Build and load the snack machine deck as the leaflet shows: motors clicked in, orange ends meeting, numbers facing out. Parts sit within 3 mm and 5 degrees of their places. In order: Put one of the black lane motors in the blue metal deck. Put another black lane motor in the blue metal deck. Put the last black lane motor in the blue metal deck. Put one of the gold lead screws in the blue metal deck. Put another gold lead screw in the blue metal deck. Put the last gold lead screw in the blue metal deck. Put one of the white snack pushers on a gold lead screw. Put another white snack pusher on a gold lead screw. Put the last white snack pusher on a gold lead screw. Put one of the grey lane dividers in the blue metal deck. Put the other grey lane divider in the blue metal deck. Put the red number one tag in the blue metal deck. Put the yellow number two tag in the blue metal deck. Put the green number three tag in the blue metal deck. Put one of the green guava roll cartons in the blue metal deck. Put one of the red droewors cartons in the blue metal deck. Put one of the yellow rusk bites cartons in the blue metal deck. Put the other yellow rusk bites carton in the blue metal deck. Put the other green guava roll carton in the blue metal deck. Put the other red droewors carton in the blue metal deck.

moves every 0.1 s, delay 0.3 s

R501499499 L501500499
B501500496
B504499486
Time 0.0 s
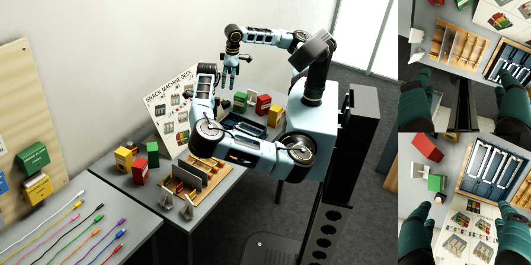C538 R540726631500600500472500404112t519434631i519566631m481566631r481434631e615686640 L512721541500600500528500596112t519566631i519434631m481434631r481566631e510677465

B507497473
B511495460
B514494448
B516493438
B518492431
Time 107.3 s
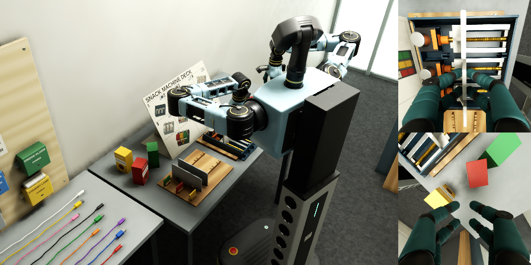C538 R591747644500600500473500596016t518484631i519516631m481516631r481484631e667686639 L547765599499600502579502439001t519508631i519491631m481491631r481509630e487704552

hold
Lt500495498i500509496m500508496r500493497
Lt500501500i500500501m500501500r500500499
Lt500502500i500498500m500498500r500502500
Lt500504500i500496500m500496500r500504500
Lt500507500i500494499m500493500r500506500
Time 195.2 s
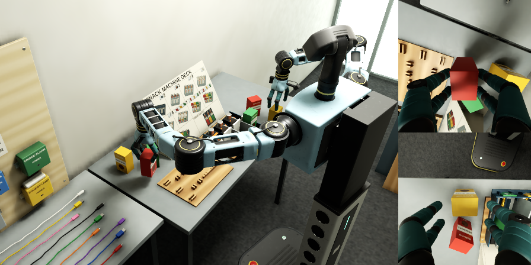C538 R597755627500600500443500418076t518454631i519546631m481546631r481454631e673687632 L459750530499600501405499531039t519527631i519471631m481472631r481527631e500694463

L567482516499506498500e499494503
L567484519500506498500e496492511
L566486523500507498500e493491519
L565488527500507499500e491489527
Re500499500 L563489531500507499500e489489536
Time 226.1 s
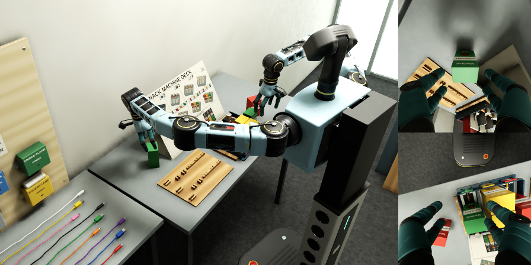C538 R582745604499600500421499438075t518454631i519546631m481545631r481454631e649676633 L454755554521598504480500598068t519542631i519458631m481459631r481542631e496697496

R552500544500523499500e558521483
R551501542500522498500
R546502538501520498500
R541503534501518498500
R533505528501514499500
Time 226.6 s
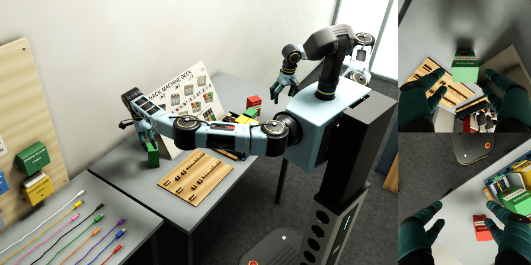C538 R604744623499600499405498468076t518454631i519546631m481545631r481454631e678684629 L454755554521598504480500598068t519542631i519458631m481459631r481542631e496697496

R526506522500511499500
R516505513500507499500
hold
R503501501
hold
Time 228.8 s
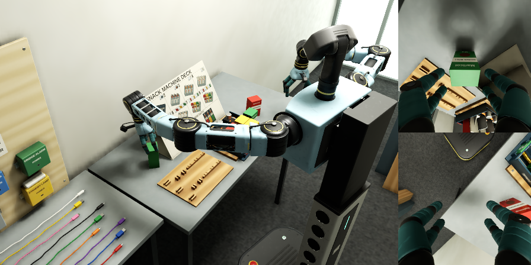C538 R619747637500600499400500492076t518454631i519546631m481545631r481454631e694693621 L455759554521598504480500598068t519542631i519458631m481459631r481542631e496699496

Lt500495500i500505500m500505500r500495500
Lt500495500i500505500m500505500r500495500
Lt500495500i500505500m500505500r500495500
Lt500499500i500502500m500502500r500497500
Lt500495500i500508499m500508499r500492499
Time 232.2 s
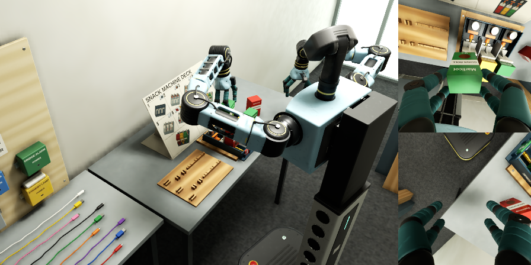C538 R620747637500600499400500492076t518454631i519546631m481545631r481454631e694693621 L537725581518598491543500590052t519534631i519465631m481466631r481534631e502683515

L560505530501508500500
L558511527501506499500
L549519520
L533530512
L517535505
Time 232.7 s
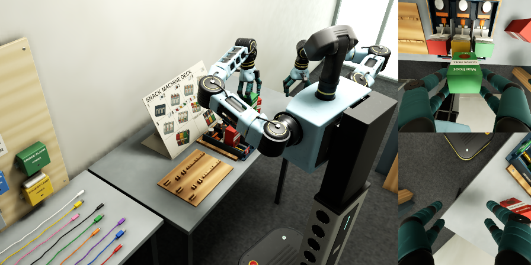C538 R620747637500600499400500492076t518454631i519546631m481545631r481454631e694693621 L564726597516598487557501582052t519534631i519465631m481466631r481534631e520682539

L506535501
L502526499
hold
L501505498501500500500
hold
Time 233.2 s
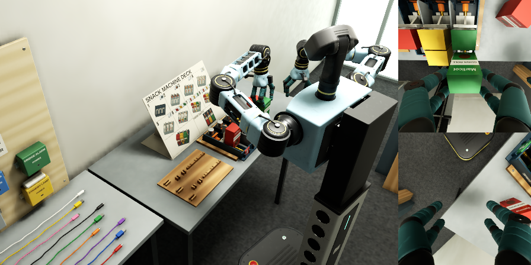C538 R620747637500600499400500492076t518454631i519546631m481545631r481454631e694693621 L575737602517598487559501581052t519534631i519465631m481466631r481534631e525687544

hold
hold
hold
L500499499
L499503499
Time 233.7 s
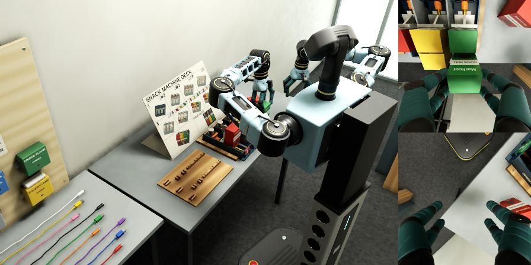C538 R620747637500600499400500492076t518454631i519546631m481545631r481454631e694693621 L576741602517598488559500581052t519534631i519465631m481466631r481534631e525689544

L498510500500501500500
L496517501
L495521502
L495521502
L496520501
L498517500
L499514499
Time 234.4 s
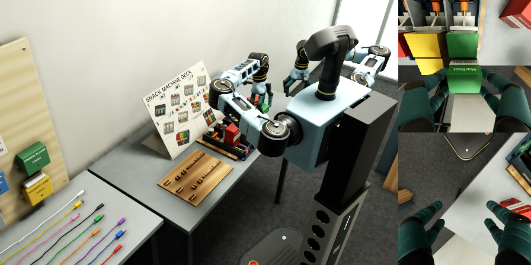C538 R620747637500600499400500492076t518454631i519546631m481545631r481454631e694693621 L575746602517598487560500580052t519534631i519465631m481466631r481534631e525691544

L500510499
L500508499
L500506498
L500506498
L500504498
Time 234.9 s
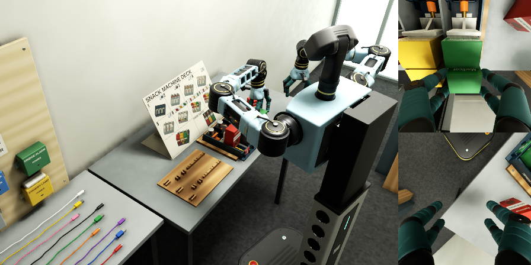C538 R620747637500600499400500492076t518454631i519546631m481545631r481454631e694693621 L574753603517598487560500580052t519534631i519465631m481466631r481534631e525695544

hold
hold
hold
hold
hold
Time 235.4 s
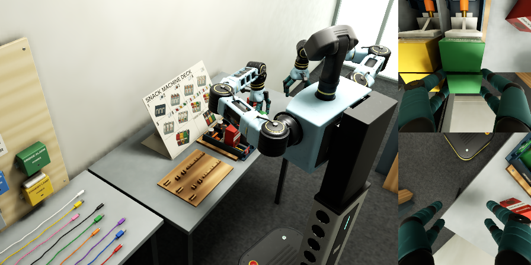C538 R620747637500600499400500492076t518454631i519546631m481545631r481454631e694693621 L574756603517598487560500580052t519534631i519465631m481466631r481534631e525696544

L500499498
L499500497
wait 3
L500499499t500494499i500510499m500510499r500490499
Lt500498500i500503500m500503500r500497500
Lt500501500i500499500m500499500r500501500
Lt500503500i500497500m500497500r500503500
hold
hold
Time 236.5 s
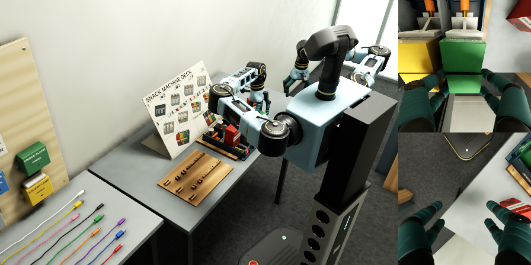C538 R620747637500600499400500492076t518454631i519546631m481545631r481454631e694693621 L573756603517598487560500580054t519535631i519465631m481465632r481535631e525696544

hold
hold
R489496501501498500500 L500493498
R477493503501495500500 L499486497
R462493506500491500500 L496477494
R451496508500488500500 L490473489501498501500
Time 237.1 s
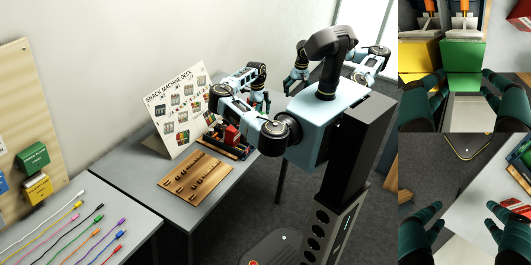C538 R620747637500600499400500491076t518454631i519546631m481545631r481454631e694693621 L573756603517598487560500580058t519537631i519463631m481463631r481537631e525696544

R442500510500487500500e444475524 L479473478501496501500e477482479
R438503511501486501500e439477520 L469476467502493502500
R437506511501486501500 L460481457502492503500
R439509510501486501500 L456485453502491503500
R446512509501487502500 L455489450501490504500
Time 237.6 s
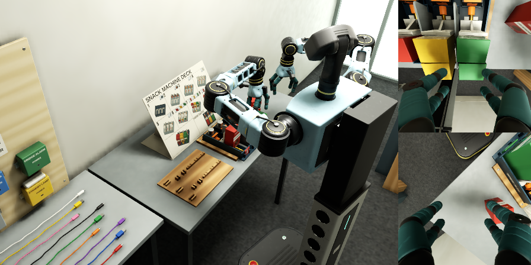C538 R601745641501600499403501477076t518454631i519546631m481545631r481454631e679685629 L569746598516598489557500582058t519537631i519462631m481463631r481537631e521691541

R455515508501489502500 L454492450500490504500
R467518506501492502500 L454494450500490504500
R477518503501495501500 L454496450500490504500
R488514501501497501500 L454497450501490504500
R495507500 L454499449500490504500
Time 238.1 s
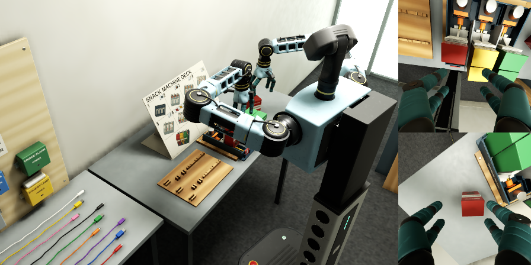C538 R578750646501600499409500459076t518454631i519546631m481545631r481454631e654681634 L550741579512599495545499589058t519537631i519462631m481463631r481537631e504686519

L454501449500490504500
L454503450500490505500
L455505451500491505500
L456506454500491504500
L461508458499492504500
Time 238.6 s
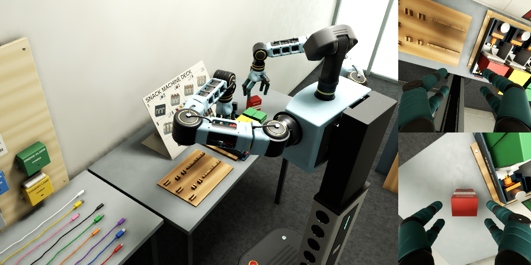C538 R573755646500600500410500456076t518454631i519546631m481545631r481454631e647684634 L530740558507600499531499595058t519537631i519462631m481463631r481537631e496687491

L467510463499493503500
L474513471499494503500
L482514479
L490511488499497502500
hold
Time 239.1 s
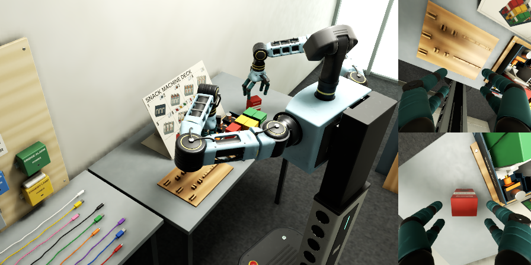C538 R573755646500600500410500456076t518454631i519546631m481545631r481454631e647684634 L513743540502600501519499598058t519537631i519462631m481463631r481537631e499692466

L499502498
hold
hold
hold
hold
L501499500
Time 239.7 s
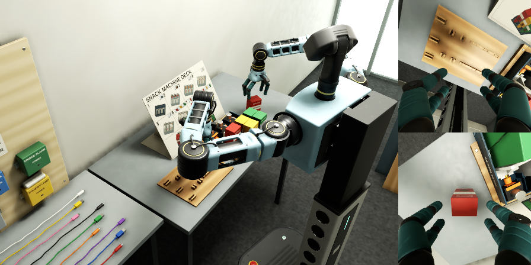C538 R573755646500600500410500456076t518454631i519546631m481545631r481454631e647684634 L509747536500600500516500599058t519537631i519462631m481463631r481537631e501693460

L502499501
hold
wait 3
R501506500
R500513500500501500500
R500516500
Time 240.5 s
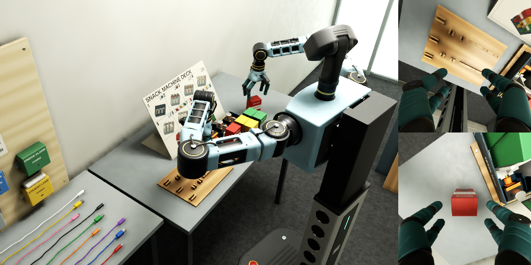C538 R573755646500600500410500456076t518454631i519546631m481545631r481454631e647684634 L509747537500600500516500599058t519537631i519462631m481463631r481537631e501693460

R501516500
R501514499
R501513499t500505500i500495500m500495500r500505500e496503500
R501511499
R501508500t500505500i500495500m500495500r500505500
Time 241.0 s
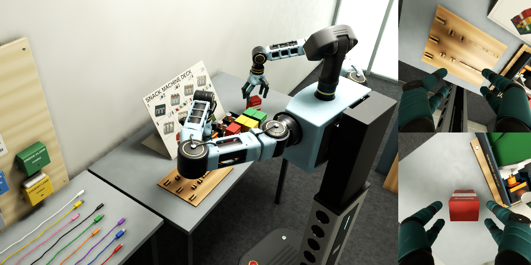C538 R573760647500600500410500457076t518454631i519546631m481545631r481454631e646686635 L509747537500600500516500599058t519537631i519462631m481463631r481537631e501693460

Rt500505500i500495500m500495500r500505500
R501502499t500505500i500495500m500495500r500505500
R501500499t500505500i500495500m500495500r500505500
Rt500505500i500495500m500495500r500505500
Rt500505500i500495500m500495500r500505500
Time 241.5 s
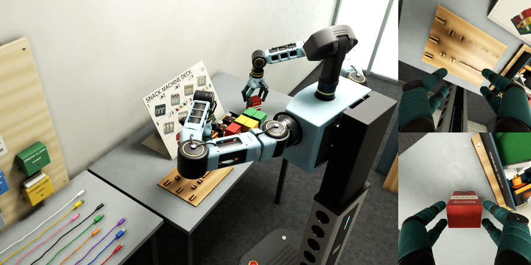C538 R573764647500600500410500457063t518461631i519540631m481540631r481460631e646687635 L509747536500600500516500599058t519537631i519462631m481463631r481537631e501693460

Rt501500500i500499500m500495500r500505500
Rt500502500i500496500
Rt500506499i500490499m500491499r500509499
R501495499t500510499i500485498m500486498r500514498
R501487499
R500475498
R500464495500499500500
R498453490500498500500e502482497
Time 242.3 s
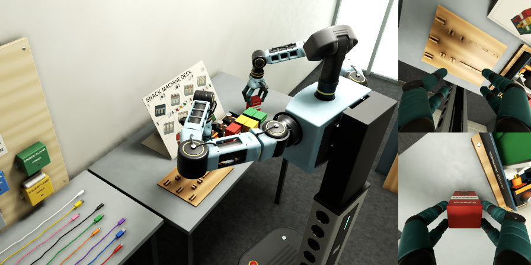C538 R573764646500600500410500457053t519466631i519535631m481534631r481465631e646687635 L509747537500600500516500599058t519537631i519462631m481463631r481537631e501693460

R497445483500497500500e501476495
R494442474500495500500
R492443466500494499500
R490447458499492499500
R489452451499491499500
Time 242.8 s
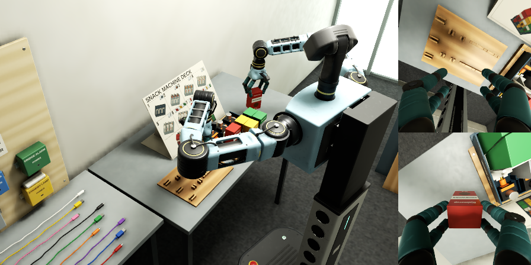C538 R572748644500600500411500455052t519466631i519535631m481534631r481466631e648681634 L509747537500600500516500599058t519537631i519462631m481463631r481537631e501693460

R487459446499490500500e483479491
R486466442500489500500e480479489
R486472438500489500500e476481488
R485479436499488500500e472484487
R485486434499488500500e469486485
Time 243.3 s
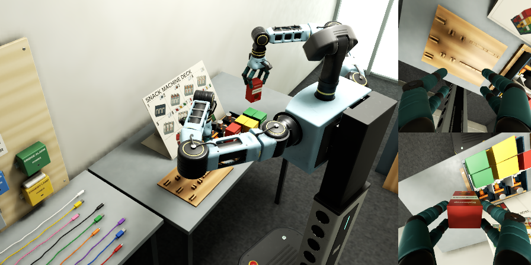C538 R568726626500600500416500445052t519466631i519535631m481534631r481466631e644671631 L509747537500600500516500599058t519537631i519462631m481463631r481537631e501693460

R484492434499487500500e466489484
R484500433499487500500e464492482
R485507433499487500500e462495481 Le500497500
R486518437499488500500e462500481
R488529444499490500500e463506483
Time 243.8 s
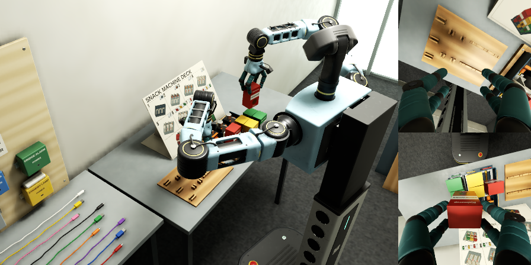C538 R561718599500600501427501432052t519466631i519535631m481534631r481466631e633664625 L509747536500600500516500599058t519537631i519462631m481463631r481537631e501693461

R491539457499492501500e469511487
R495544473499495501500e477515493
R498543486e484516498
R501537494e490515501
R501527498e493511501
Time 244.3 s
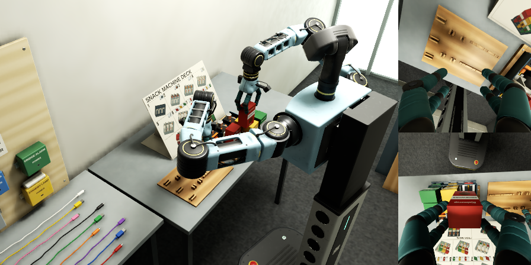C538 R554726574501600501439501421052t519466631i519535631m481534631r481466631e617664617 L509747536500600500516500599058t519537631i519462631m481463631r481537631e501693461

R502515499
hold
hold
hold
hold
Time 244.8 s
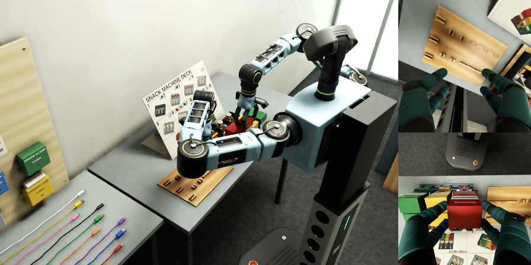C538 R553741571500600500441500419052t519466631i519535631m481534631r481466631e612669617 L509747536500600500516500599058t519537631i519462631m481463631r481537631e501693461

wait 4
R501507502500499500500
R500515503
R498521504500499501500
R497522503
R498521503
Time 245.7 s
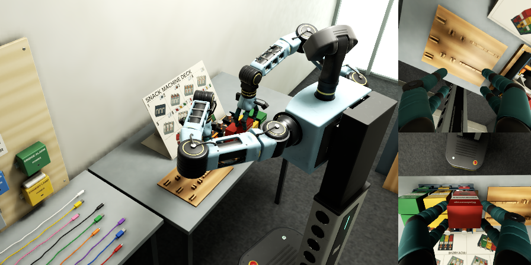C538 R553742571500600500441500419052t519466631i519535631m481534631r481466631e612669617 L509747536500600500516500599058t519537631i519462631m481463631r481537631e501693461

R499519502
R500515501
R501512500
R501510500
R502508500
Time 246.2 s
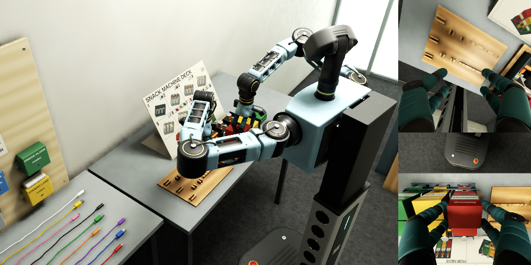C538 R552752572500600500442500419052t519466631i519535631m481534631r481466631e610674617 L509747536500600500516500599058t519537631i519462631m481463631r481537631e501693461

R502505500
hold
hold
hold
Rt500504499i501493499m501493499r501506499
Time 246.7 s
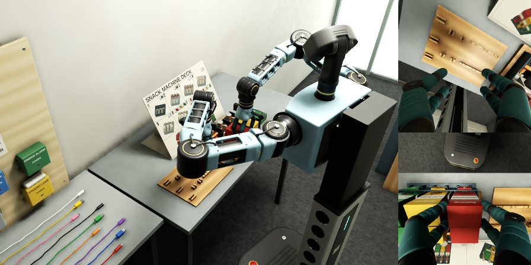C538 R552755572499600500442500419052t519466631i519535631m481534631r481466631e609676618 L509747536500600500516500599058t519537631i519462631m481463631r481537631e501693461

Rt500501500i500501500m500501500r500501500
Rt500498500i500502500m500502500r500498500
Rt500497500i500503500m500503500r500497500
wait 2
Ri500499500
Ri500499500
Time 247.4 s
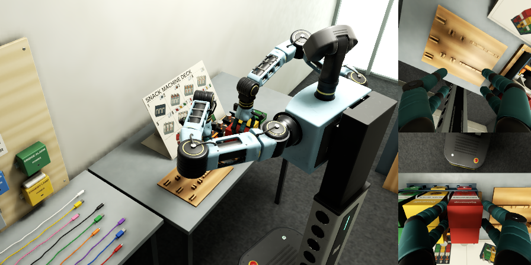C538 R552756572499600500442500419057t519464631i519537631m481537631r481464631e609676618 L509747536500600500516500599058t519537631i519462631m481463631r481537631e501693461

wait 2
R501494500e501493498
R502487500t500494500i500505500m500505500r500494500e502491498
R507481505500502500500
R515478512500505500500i500505500
R526481523500510500500
R535485532500514500500
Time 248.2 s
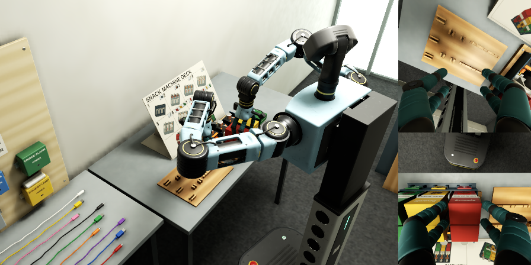C538 R552754572499600500442500419060t519462631i519538631m481538631r481462631e610675617 L509747536500600500516500599058t519537631i519462631m481463631r481537631e501693461

R543490539500516499500e550492523
R547492543500518499500e556494522
R549494545500519499500e560497519
R549495545500519499500e563501516
R549497545500519499500
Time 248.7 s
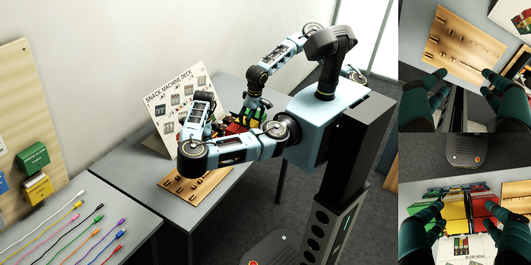C538 R562747582499600500431499428069t519457631i519543631m481542631r481457631e624670624 L509747536500600500516500599058t519537631i519462631m481463631r481537631e501693461

R549498545500519499500
R549498545500519498500
R549499545501519498500
R549499545501519498500e562521493
R549500545501519499500e560523488
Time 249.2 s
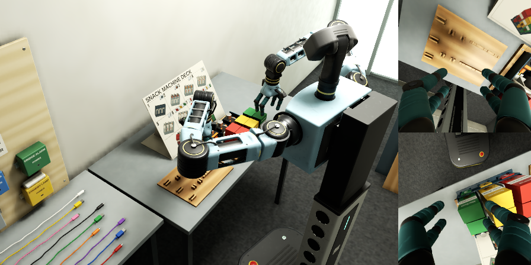C538 R583745602498600500413498450069t519457631i519543631m481542631r481457631e652671631 L509747536500600500516500599058t519537631i519462631m481463631r481537631e501692460

R548501544500519499500
R546502541500518499500
R542503538501517498500
R537503533501515498500
R531504527501512498500 L500500499
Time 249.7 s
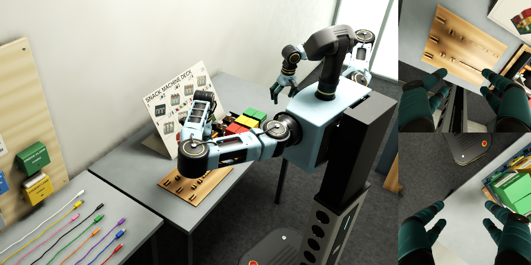C538 R603744621499600499403498476069t519457631i519543631m481542631r481457631e680681628 L509747537500600500516500599058t519537631i519462631m481463631r481537631e501692460

R524505521501509499500
R515505513501506499500
hold
hold
hold
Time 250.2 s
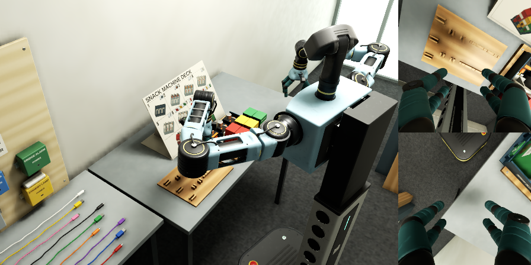C538 R618746635499600499400499496069t519457631i519543631m481542631r481457631e694691621 L509747537500600500516500599058t519537631i519462631m481463631r481537631e501692460

R501499499
hold
hold
hold
hold
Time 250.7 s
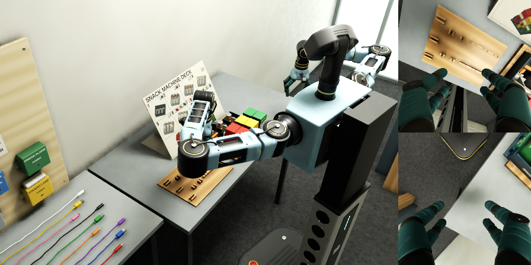C538 R620747637500600500400500499069t519457631i519543631m481542631r481457631e695692620 L509747537500600500516500599058t519537631i519462631m481463631r481537631e501692461

hold
hold
hold
hold
hold
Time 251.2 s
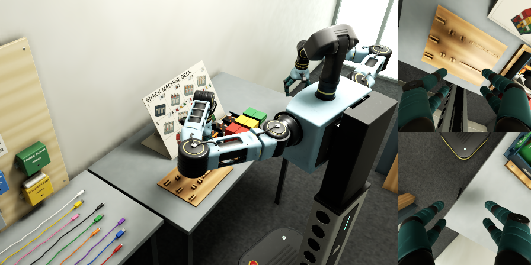C538 R620747637500600500400500499069t519457631i519543631m481542631r481457631e695692620 L509747537500600500516500599058t519537631i519462631m481463631r481537631e501692461

hold
hold
hold
hold
hold
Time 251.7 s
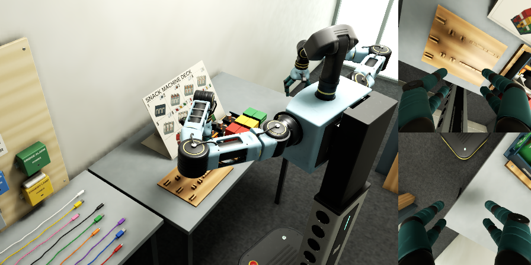C538 R620747637500600500400500499069t519457631i519543631m481542631r481457631e695692620 L509747537500600500516500599058t519537631i519462631m481463631r481537631e501692461

done
